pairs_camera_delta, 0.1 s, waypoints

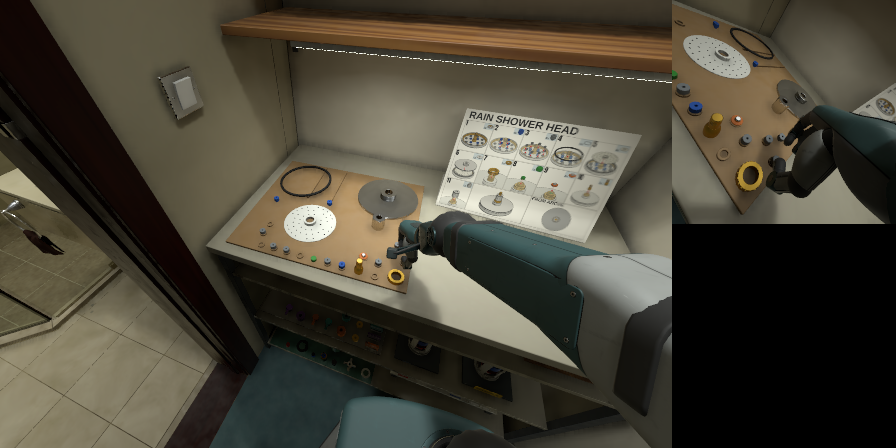R 162 76 636, -5 69 73, 1 -73 69, 13, tips 17 27 106, 17 67 107, 6 44 74. Base. Camera 581, 0 -70 -71

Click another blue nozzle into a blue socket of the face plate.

position x=-101 y=-1 z=+16 rotation rx=+0.0 ry=-9.4 rz=-7.9 grip=-1 thumb thumb_x=+0 thumb_y=+0 thumb_z=+0 index index_x=+0 index_y=+0 index_z=+0 middle middle_x=+0 middle_y=+0 middle_z=+0
